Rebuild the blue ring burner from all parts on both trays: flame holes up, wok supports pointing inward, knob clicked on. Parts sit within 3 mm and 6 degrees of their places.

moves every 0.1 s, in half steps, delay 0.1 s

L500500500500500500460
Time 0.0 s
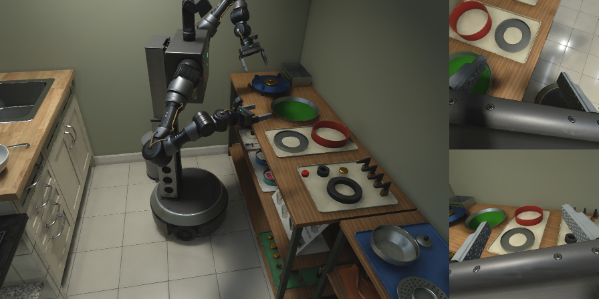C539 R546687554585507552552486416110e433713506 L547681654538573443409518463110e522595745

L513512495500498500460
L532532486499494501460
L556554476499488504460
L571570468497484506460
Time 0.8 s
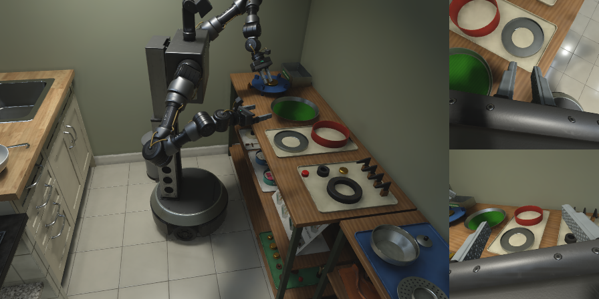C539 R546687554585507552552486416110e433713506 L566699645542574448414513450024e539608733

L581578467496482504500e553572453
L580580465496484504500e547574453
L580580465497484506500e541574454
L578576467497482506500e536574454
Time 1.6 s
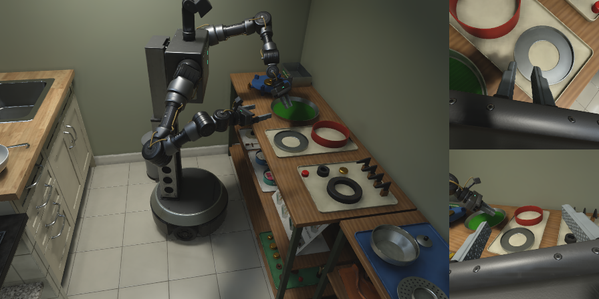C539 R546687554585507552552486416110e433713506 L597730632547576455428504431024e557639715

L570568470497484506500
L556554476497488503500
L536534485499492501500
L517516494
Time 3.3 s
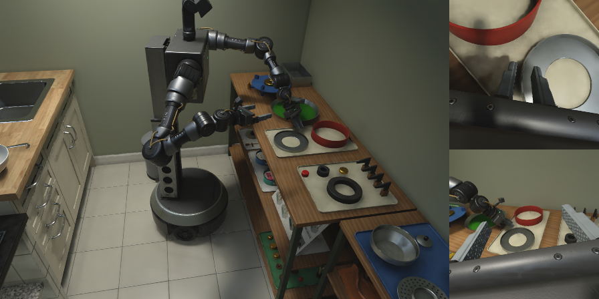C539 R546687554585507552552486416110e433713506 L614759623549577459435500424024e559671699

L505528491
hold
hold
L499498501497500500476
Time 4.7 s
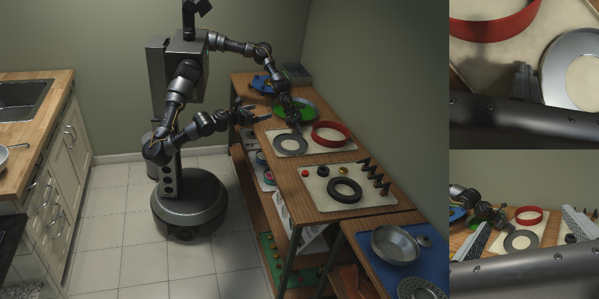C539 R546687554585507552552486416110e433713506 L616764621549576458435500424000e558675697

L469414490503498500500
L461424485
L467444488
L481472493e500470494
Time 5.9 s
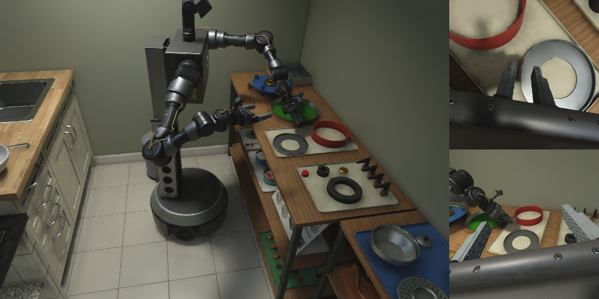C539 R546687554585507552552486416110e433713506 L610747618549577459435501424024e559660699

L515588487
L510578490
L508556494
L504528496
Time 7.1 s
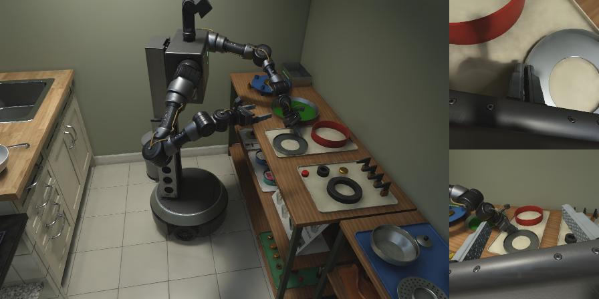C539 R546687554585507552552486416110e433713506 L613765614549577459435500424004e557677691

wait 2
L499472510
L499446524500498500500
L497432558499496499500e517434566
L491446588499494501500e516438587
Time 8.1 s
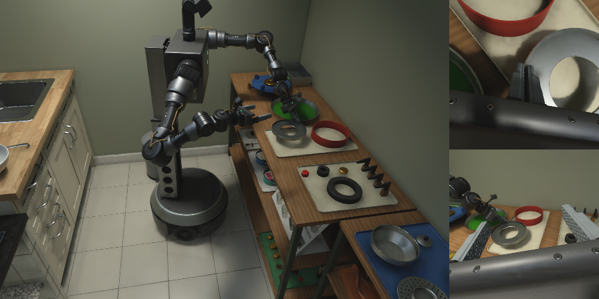C539 R546687554585507552552486416110e433713506 L611752636551577461439501421004e560663712

L488488621500492500500
L488488621500492500500e479498615
L489488622500492500500e473496612
L490490621499492501500
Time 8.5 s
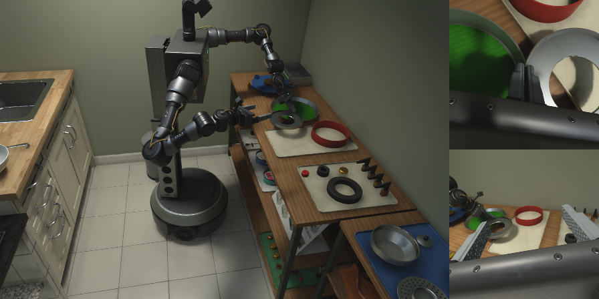C539 R546687554585507552552486416110e433713506 L609750659554577464443502418004e557660734

L490488621499492501500
L489490619500492500500e453502605
L489488619500492500500e445512608
L489490619500492500500e440510601
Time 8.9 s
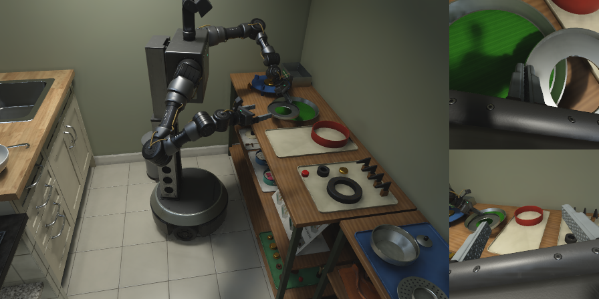C539 R546687554585507552552486416110e433713506 L607747686556577468448502414004e547660760

L489488622500492500500e437498592
L490488621500492500500e436492582
L488488621500490500500
L490488618499490501500e427512577
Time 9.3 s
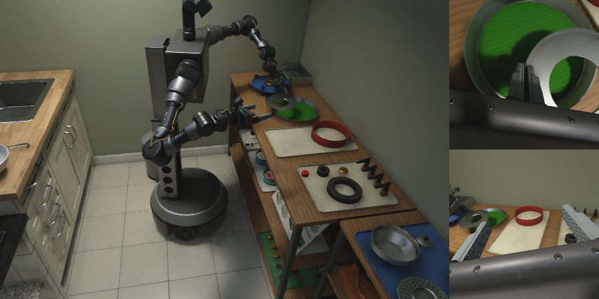C539 R546687554585507552552486416110e433713506 L605746710557577471453502412004e534659778

L489488619499492501500e423512573
L489490622500492500500e421510566
L489488622499492499500e424500557
L489488619499492499500e429500549
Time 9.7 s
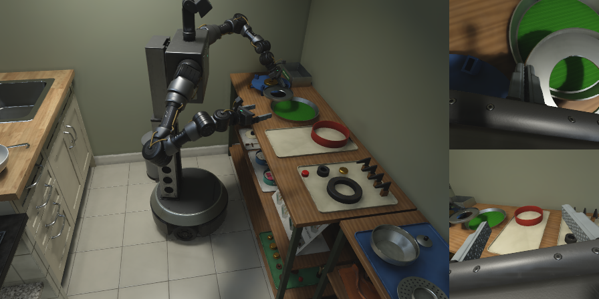C539 R546687554585507552552486416110e433713506 L602743733559577475458502409004e519661791

L489486619500492500500e433496541
L490488618500490500500
L490488618500490500500
L489490619500492500500
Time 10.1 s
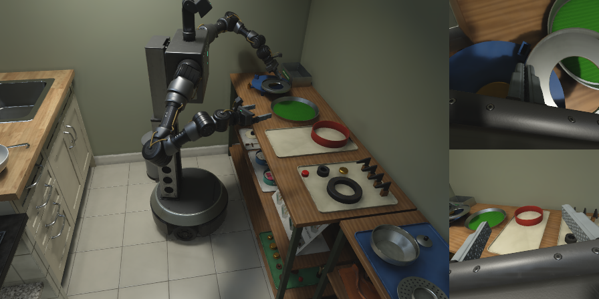C539 R546687554585507552552486416110e433713506 L601741754560577477462502407004e509661797

L488492621500492500500
L490496615500492500500
L492510589500492500500
L496524560
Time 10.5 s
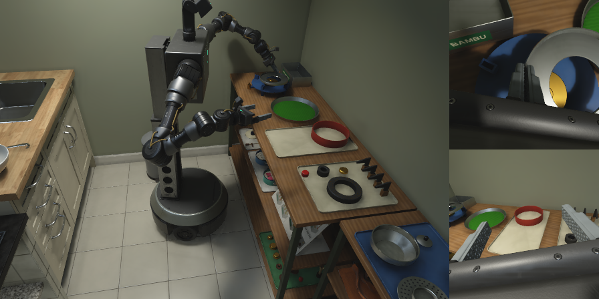C539 R546687554585507552552486416110e433713506 L598740780561577481468503405004e498662802

L497524530
hold
hold
hold
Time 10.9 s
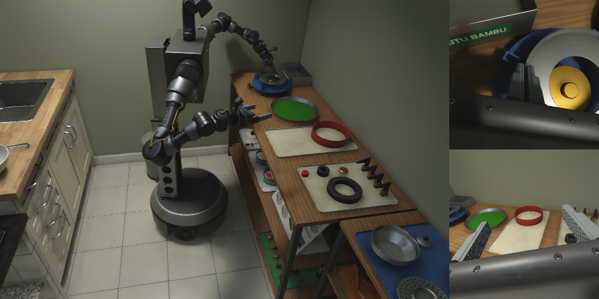C539 R546687554585507552552486416110e433713506 L598744786562577482469503405004e498664802

hold
hold
L493512504
L486526512
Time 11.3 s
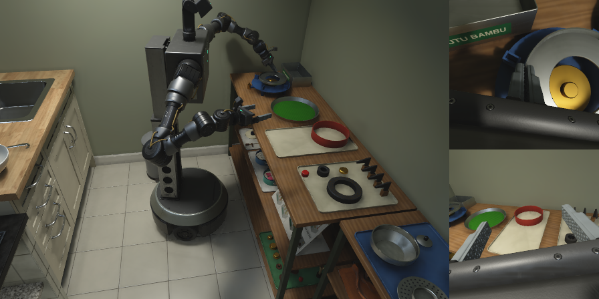C539 R546687554585507552552486416110e433713506 L598744785562577483469503405004e498663802

L485534510
L493532504499500499500
L499530499
L500528497
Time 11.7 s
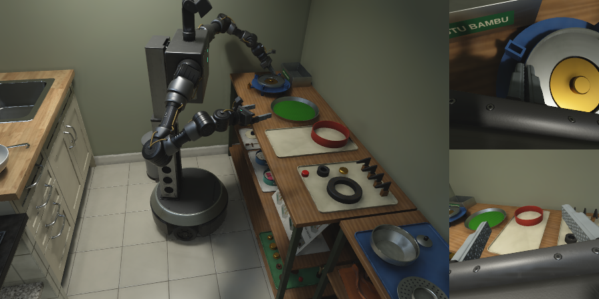C539 R546687554585507552552486416110e433713506 L596750787562577483469503405004e498665802

L501516499
hold
hold
L499500499
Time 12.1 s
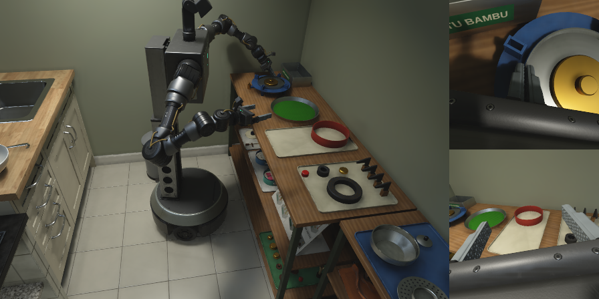C539 R546687554585507552552486416110e433713506 L596753787562577483469503405004e499667801

hold
L499502499500500500514
hold
hold
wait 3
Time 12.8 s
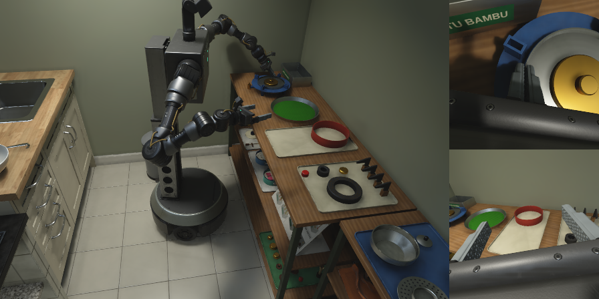C539 R546687554585507552552486416110e433713506 L596753787562577483469504405004e499667801

hold
L500498500
L500482500
L500454500
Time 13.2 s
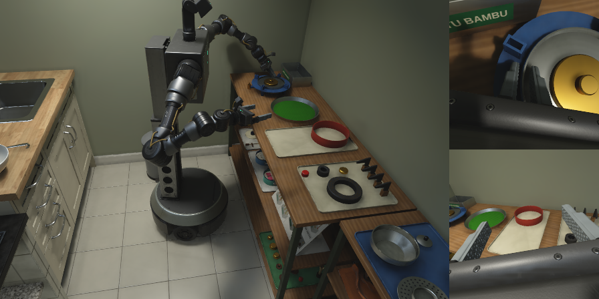C539 R546687554585507552552486416110e433713506 L596754787562577483469503405018e499667801

L501424501
L500402500
L500400500
L500414500
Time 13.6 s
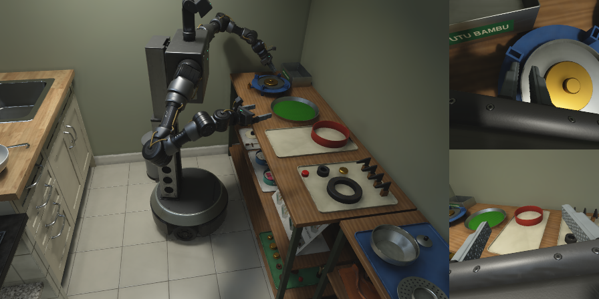C539 R546687554585507552552486416110e433713506 L596741787562577483469503405018e495664803

L500442500
L500474500
hold
hold
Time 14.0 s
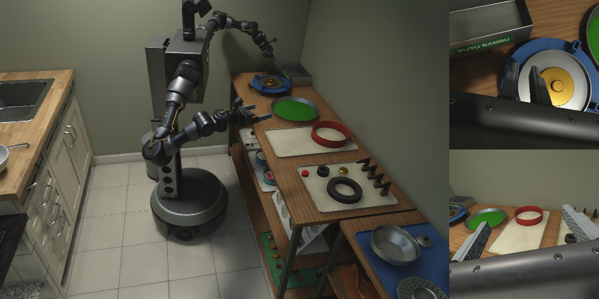C539 R546687554585507552552486416110e433713506 L596728787562577483469503405018e492661804

hold
hold
B500500496
B500500488
B500500479
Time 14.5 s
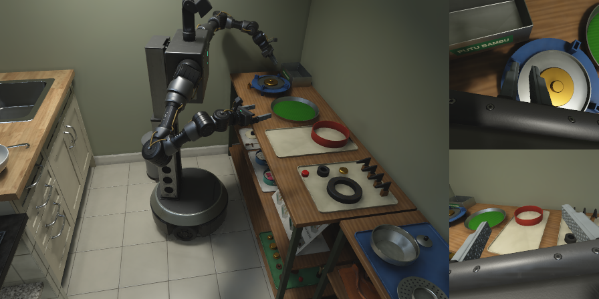C539 R545687553586507551552486416110e433713506 L597729786562577482469503405018e492661803

R499500499 L503498497 B500500470
B500500461
B500500453
R499500499 L500500497 B500500446
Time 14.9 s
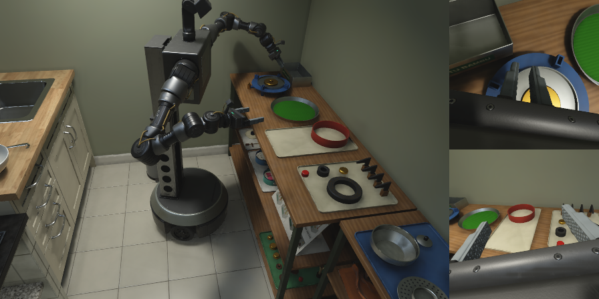C539 R536687544590507543544486411110e422713507 L609728771560577477460503408018e505661799

R499500499 B500500440
L500500497 B500500434
B500500428
R499500499 L501500499 B500500423
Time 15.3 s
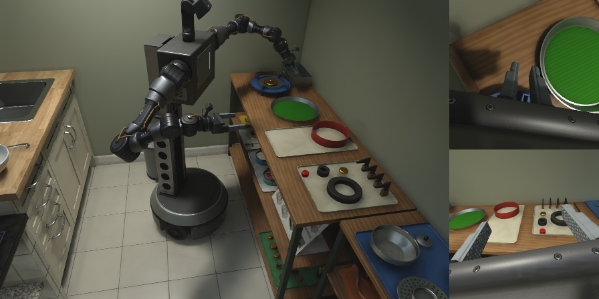C539 R516687530596507527528486405110e398713513 L628729740555577466445503417018e529661787

B500500418
B500500415
L499498499 B500500413
B500500412
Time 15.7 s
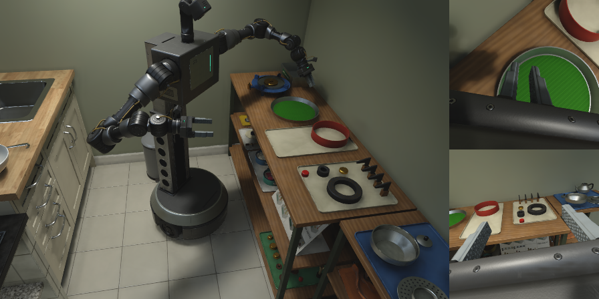C539 R487687516600507504505486401110e369713527 L644729695546577455427503432018e558661764

B500500413
L500500500 B500500412
B500500415
B500500416
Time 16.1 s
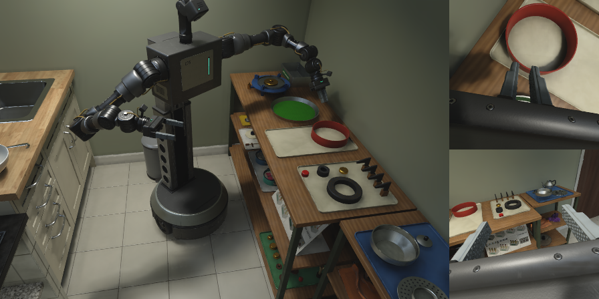C539 R453687510598507479480486403110e341713550 L650729644533577445412503452018e583661732

B500500419
B500500424
B500500429
B500500435
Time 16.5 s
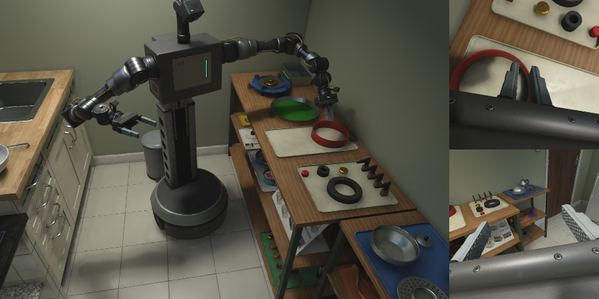C539 R418687512589507455457486411110e318713582 L642729593518577438403503475018e601661690

B500500442
L500500503 B500500448
B500500456
L502498504 B500500464
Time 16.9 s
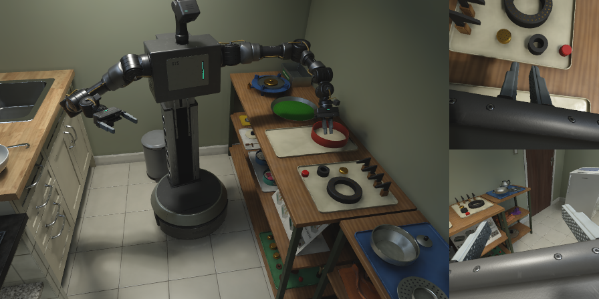C539 R397687518581507442444486419110e309713603 L631729564509577436401503491018e606661666

R503500500 B500500473
B500500481
L501500501 B500500490
R501498499 L503500503 B504500497
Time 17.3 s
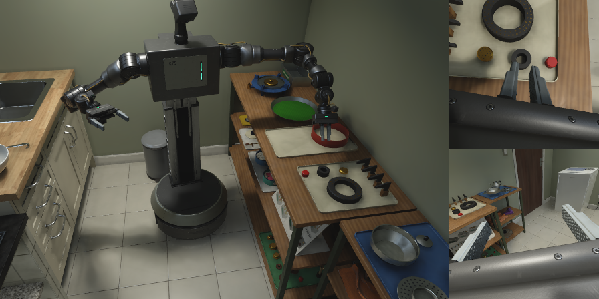C539 R390687521578507438439486422110e307713610 L626728553505577436400503496018e606661657

B513500500
B526500501
B538500500
L501506490 B549500500
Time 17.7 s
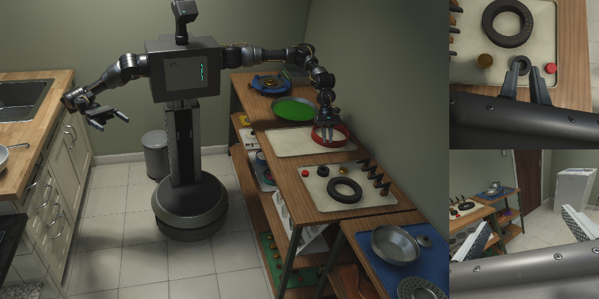C539 R393687513578506437439486422110e309713601 L629728546505576436400503496018e609661648

B558500500
R501502499 B565500500
B567500500
B568500500
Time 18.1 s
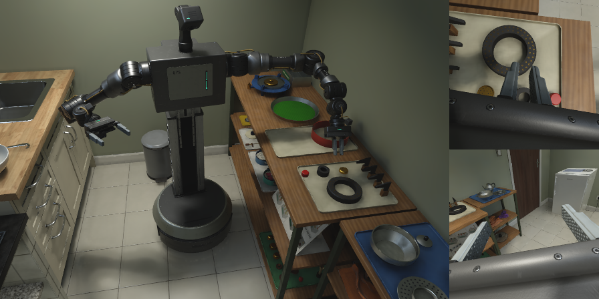C539 R399687492578507438439486422110e315713584 L635728524505577436400503496018e615661630

B566500500
B560500499
B553500499
B542500500
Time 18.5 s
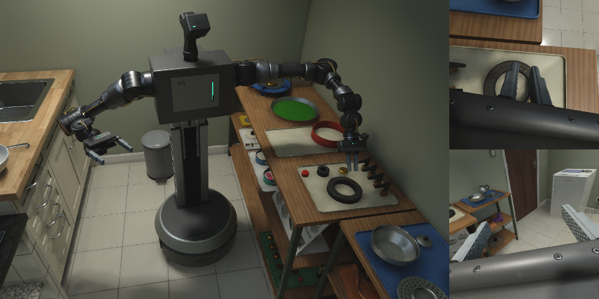C539 R408687464578507437439486422110e324713554 L644729496505577436400503497018e624661599

B530500500
B516500500
B505500503
B500500514
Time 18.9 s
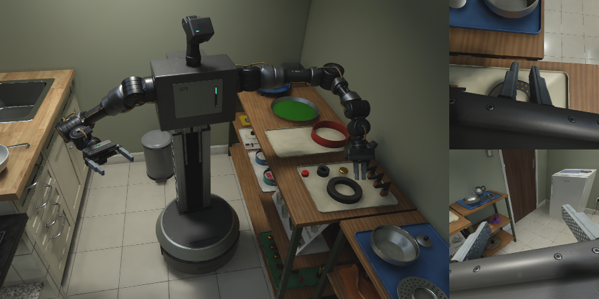C539 R410687455578507438439486422110e326713545 L646729488505577436400503497018e626661592

B499500529
R503498500 L503500503 B500500545
L504504501 B500500557
R506500497 B500500567
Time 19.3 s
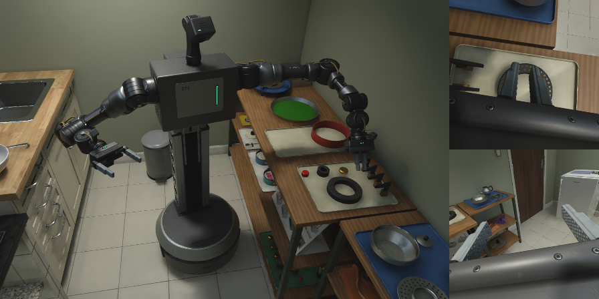C539 R422687452583507445446486417110e329713536 L654728506511577437401503488018e625661603

L502500504 B500500573
B500500577
B500500577
L499500499 B500500573
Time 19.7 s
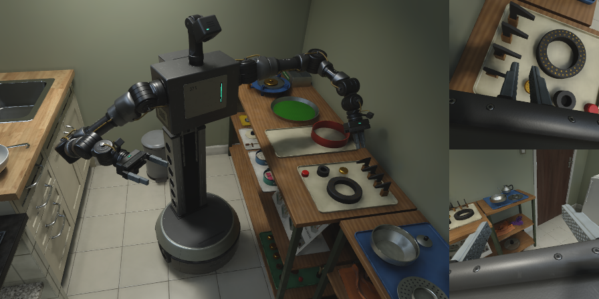C539 R450687446593507463464486408110e342713510 L666728547523577440406503467018e618661635

B500500564
B500500554
R497500500 L499498499 B500500542
L498498496 B500500527
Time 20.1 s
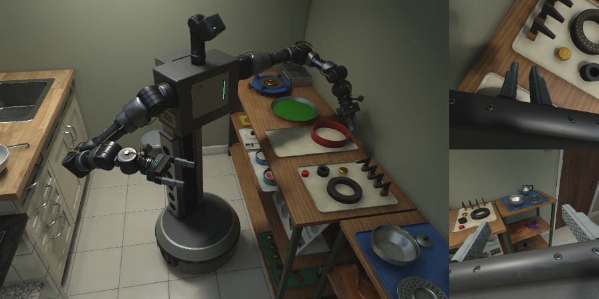C539 R475687446598507480481486403110e358713488 L670729584534577445413503451018e606661664

R497500500 B500500511
R496500499 L500500494
hold
hold
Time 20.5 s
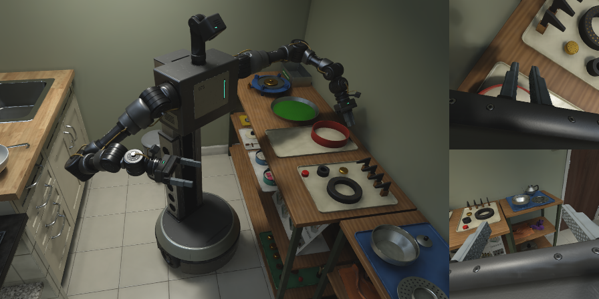C539 R479687446598507483484486402110e363713483 L669729590535577446414503448018e602661670

L500500500
hold
hold
hold
L492502470500496500528
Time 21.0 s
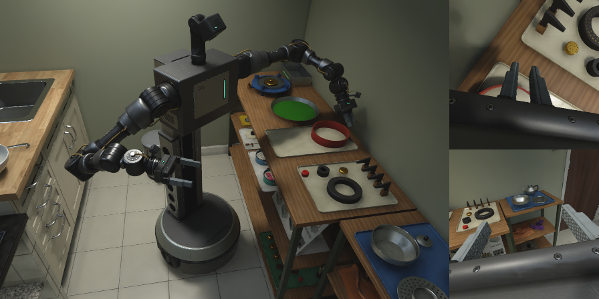C539 R479687446598507483484486402110e362713483 L670729589535577446414503448018e602661670

L484506438500494500500
L476510406499492501500
L475514393499490501500
L471512385499488501500
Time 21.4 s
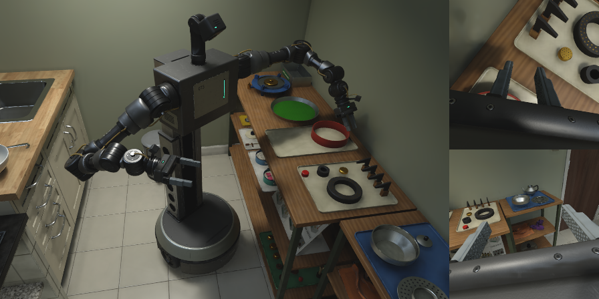C539 R479687446598507483484486402110e362713483 L666730577537577447417502445046e607660661

L470512383499488501500
L469512385499488501500e534492403
L470512386499488501500e531490394
L471512385499488501500
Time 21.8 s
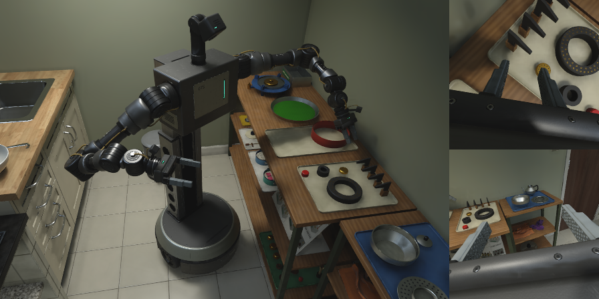C539 R479687446598507483484486402110e362713483 L662732557540577450421501439046e612660647

L473512389500488500500
L476510406500490500500
L483506428500492500500
L489504462
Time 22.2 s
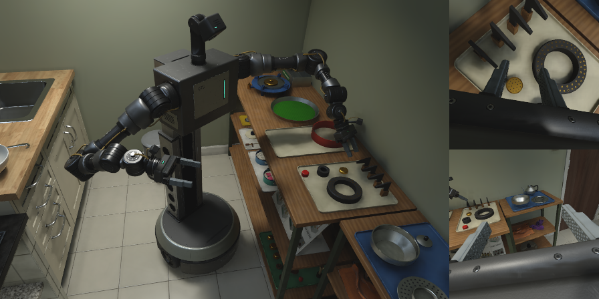C539 R479687446598507483484486402110e362713483 L656735533544577453426501432046e617660623

L495500487
hold
hold
L500500500
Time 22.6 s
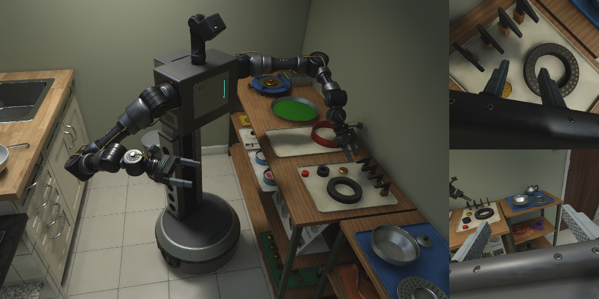C539 R479687446598507483484486402110e362713483 L655735530544577454427501431046e617660621

L501512490
L504532473
L507558457
L509580447499500501500
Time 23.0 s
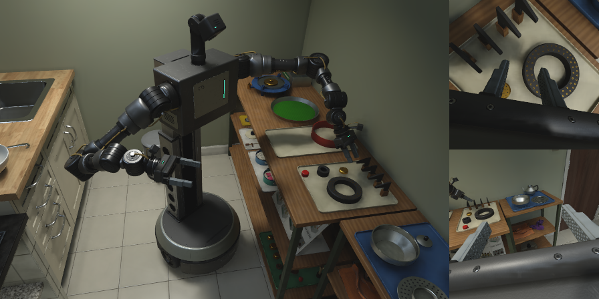C539 R479687446598507483484486402110e362713483 L655737528544577454427500431046e617661618

L507590455
L505590472e492554454
L505578486e492542468
L505560491
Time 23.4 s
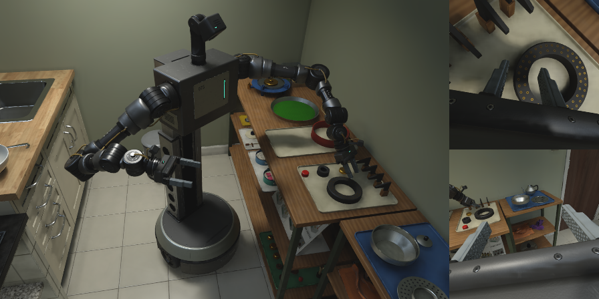C539 R479687446598507483484486402110e362713483 L657754519544577453427500431046e616671607

L507538493
L504516496
hold
hold
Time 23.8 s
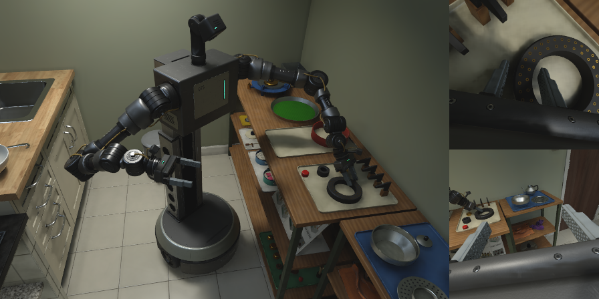C539 R479687446598507483484486402110e362713483 L658763518544577453427500431046e615677603

L501500501500500500460
L500500500500500500460
L500500500500500500460
L500498500500500500460
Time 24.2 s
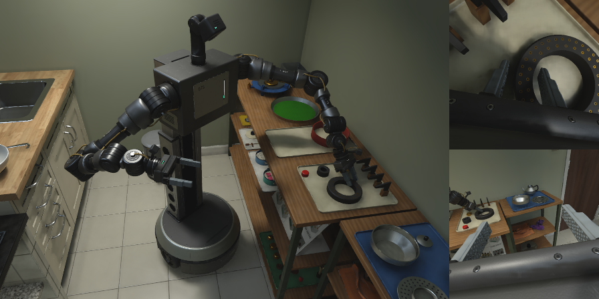C539 R479687446598507483484486402110e362713483 L658763518544577453427500431040e615677603

hold
hold
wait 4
L500466503
L500434511499498499500
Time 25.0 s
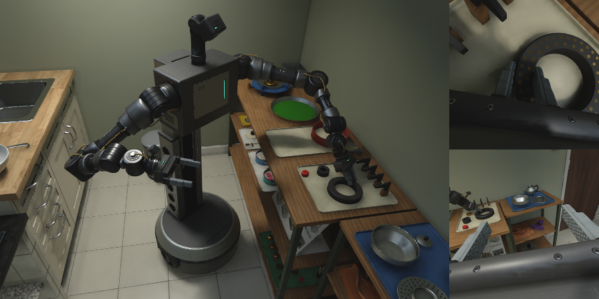C539 R479687446598507483484486402110e362713483 L658763518544577453427500432028e615677603

L497406535497492500500
L489400570496486502500
L487418598496482502500
L487440612494478503500
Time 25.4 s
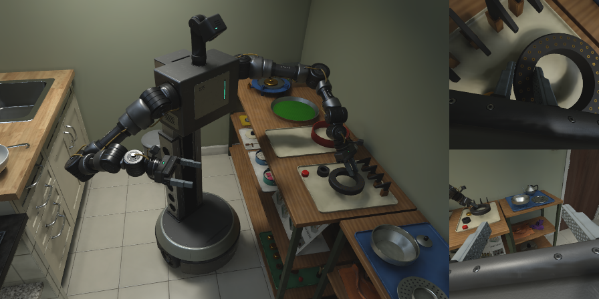C539 R479687446598507483484486402110e362713483 L657750525547577457430502428028e617668611

L489468622496476502500
L491478623496476502500e491482605
L488486626496476502500
L486488625496476502500
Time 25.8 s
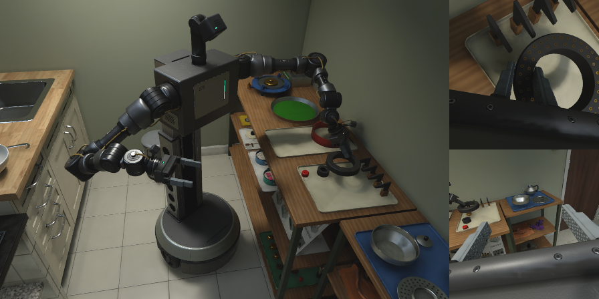C539 R480687446598507483484486402110e362713483 L656742548553577464442502419028e616663631

L486492628496474502500
L486492628496474502500
L488492626496474502500
L486490628497476500500
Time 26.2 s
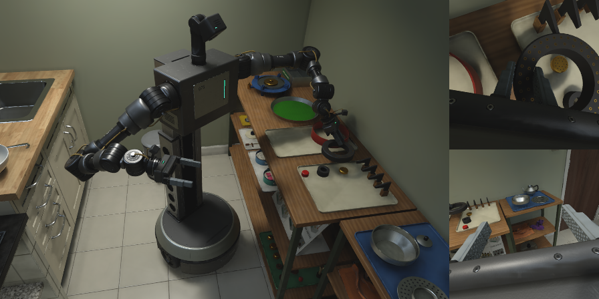C539 R479687446598507483484486402110e362713483 L653742576558577474458501409028e610663655

L486490628497476500500
L485490626496476502500
L485490626494474500500
L485492626496474499500
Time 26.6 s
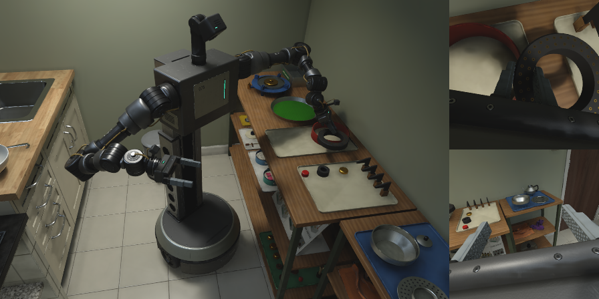C539 R479687446598507483484486402110e362713483 L651741598561577483471501404028e603664669

L481492628497474500500
L479492626497476500500
L475490622496476499500e412516582
L471492624496474499500e407518580
